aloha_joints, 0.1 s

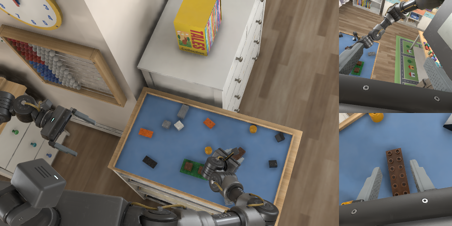R joints 22 48 -72 91 10 -63 -83, 491 -425 50, 54 -37 -75, -57 -83 0, 51. L joints 51 40 -33 136 -59 23 -93, 347 57 527, -27 -92 -28, -96 24 11, 110. Torso joints 927. Camera -5 -452 1615, 38 20 -90, 16 -98 -15
[0.896, 0.700, -0.582, 2.367, -1.028, 0.403, -1.617, 1.00, 0.388, 0.839, -1.256, 1.590, 0.177, -1.094, -1.446, 0.47, 0.927]

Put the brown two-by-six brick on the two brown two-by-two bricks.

[0.896, 0.700, -0.582, 2.368, -1.027, 0.403, -1.617, 1.00, 0.387, 0.809, -1.285, 1.524, 0.211, -1.054, -1.451, 0.47, 0.927]
